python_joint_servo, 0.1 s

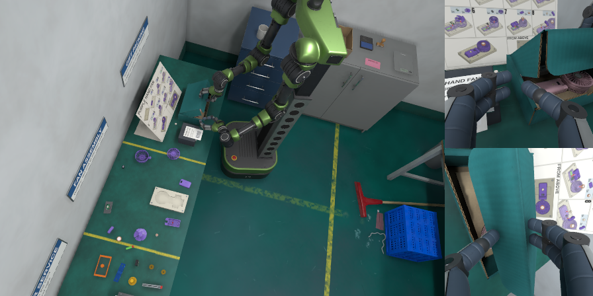R joints -40 5 95 2 -102 55, 475 26 973, 59 -15 -80, 77 -20 61, 37, tips 0 -35 146, 12 19 148, -12 20 148. L joints 26 -8 76 72 -95 -12, 475 172 927, 78 -53 -33, -56 -83 -1, 13, tips 0 12 144, 12 -18 146, -12 -18 146. Torso joints 798. Base. Camera 633 1208 2666, -14 -43 -89, -99 3 14
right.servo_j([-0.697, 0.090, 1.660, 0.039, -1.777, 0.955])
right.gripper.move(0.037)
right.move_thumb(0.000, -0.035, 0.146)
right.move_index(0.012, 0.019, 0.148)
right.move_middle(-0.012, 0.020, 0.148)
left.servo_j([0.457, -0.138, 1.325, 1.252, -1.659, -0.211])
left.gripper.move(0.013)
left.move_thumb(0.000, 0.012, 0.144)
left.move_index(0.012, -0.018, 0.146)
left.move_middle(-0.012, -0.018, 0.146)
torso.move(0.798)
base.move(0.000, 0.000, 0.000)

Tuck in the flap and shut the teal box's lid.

right.servo_j([-0.787, 0.024, 1.637, -0.086, -1.609, 1.033])
right.gripper.move(0.022)
right.move_thumb(0.000, -0.033, 0.146)
right.move_index(0.012, 0.017, 0.147)
right.move_middle(-0.012, 0.017, 0.147)
left.servo_j([0.485, -0.063, 1.423, 1.106, -1.775, 0.019])
left.gripper.move(0.015)
left.move_thumb(0.000, 0.016, 0.146)
left.move_index(0.012, -0.016, 0.146)
left.move_middle(-0.012, -0.016, 0.146)
